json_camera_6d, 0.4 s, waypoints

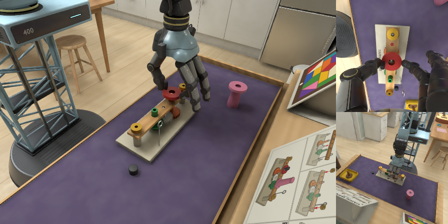R 13 -67 626, -3 76 64, 83 38 -41, 51, tips 0 -39 175, 30 95 176, 0 35 178, -30 95 176. Camera 1277, 4 -76 -65
{"arm": {"position": [0.013, -0.067, 0.626], "rotation": [0.560, -0.519, 0.646, 0.828, 0.382, -0.410], "gripper": 0.051, "thumb": [0.000, -0.039, 0.175], "index": [0.030, 0.095, 0.176], "middle": [0.000, 0.035, 0.178], "ring": [-0.030, 0.095, 0.176]}}

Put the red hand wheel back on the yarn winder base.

{"arm": {"position": [0.012, -0.059, 0.634], "rotation": [0.560, -0.520, 0.646, 0.828, 0.382, -0.410], "gripper": 0.036, "thumb": [0.000, -0.034, 0.174], "index": [0.030, 0.094, 0.176], "middle": [0.000, 0.027, 0.176], "ring": [-0.030, 0.095, 0.176]}}
